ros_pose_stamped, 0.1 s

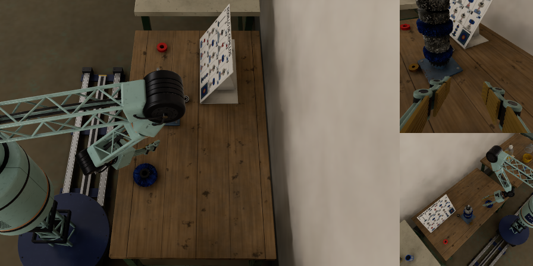R 270 -515 175, 59 -51 -63, -65 -76 0, 68. Base. Camera -522 -760 1712, 47 1 -88, 1 -100 -1
pose: {position: {x: 0.2704, y: -0.5150, z: 0.1748}, orientation: {x: 0.846, y: -0.315, z: 0.404, w: 0.151}}
gripper: {position: 0.0677}
base: {forward: 0.0000, left: 0.0000, turn_left: 0.000}

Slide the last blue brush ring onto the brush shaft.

pose: {position: {x: 0.2222, y: -0.5015, z: 0.1479}, orientation: {x: 0.840, y: -0.329, z: 0.401, w: 0.158}}
